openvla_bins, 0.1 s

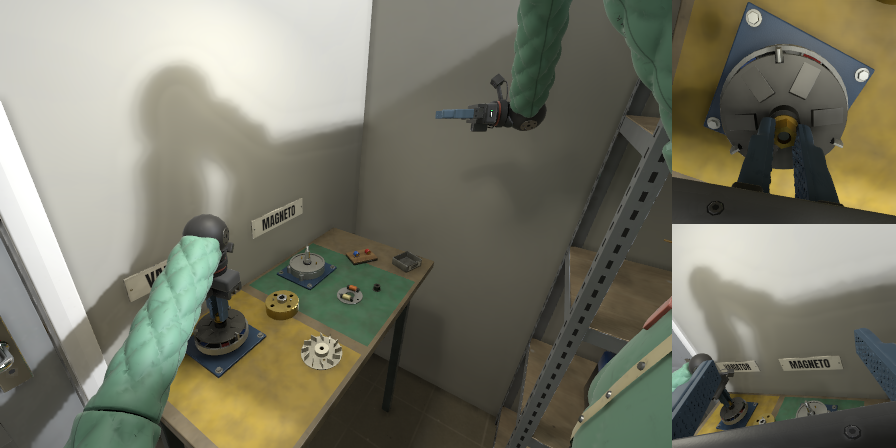R 289 -296 860, -99 -4 15, 16 -30 94, 110. L -274 210 747, -4 90 44, 94 19 -30, 16. Base. Camera 624, 4 -90 -44

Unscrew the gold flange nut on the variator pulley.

128 128 128 128 128 128 255 128 128 128 128 128 128 0 128 128 128
